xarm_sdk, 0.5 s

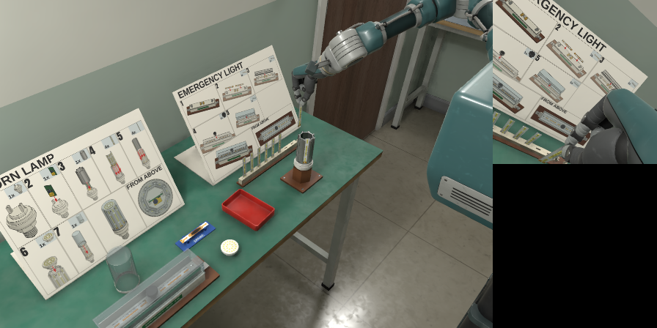R 554 -148 246, 5 1 -100, 99 -9 5, 0, tips 15 41 125, 16 53 125, 7 43 67, -10 40 59, -21 40 54. Base. Camera -30 674 874, 53 -54 -66, -72 -70 0
arm.set_servo_cartesian([553.7, -148.3, 246.4, 177.4, -0.7, 84.6])
arm.set_gripper_position(0)
arm.move_thumb(15.1, 40.8, 124.5)
arm.move_index(16.4, 53.0, 125.5)
arm.move_middle(6.6, 43.4, 66.7)
arm.move_ring(-9.5, 40.1, 59.0)
arm.move_little(-21.2, 40.1, 53.5)
base.move(0.0, 0.0, 0.0)

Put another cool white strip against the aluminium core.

arm.set_servo_cartesian([489.7, -119.6, 277.5, 176.8, -0.2, 82.1])
arm.move_thumb(16.1, 47.9, 122.4)
arm.move_index(17.3, 45.4, 122.7)
arm.move_middle(6.6, 44.5, 64.1)
arm.move_ring(-10.1, 42.8, 56.9)
arm.move_little(-20.9, 41.2, 52.1)
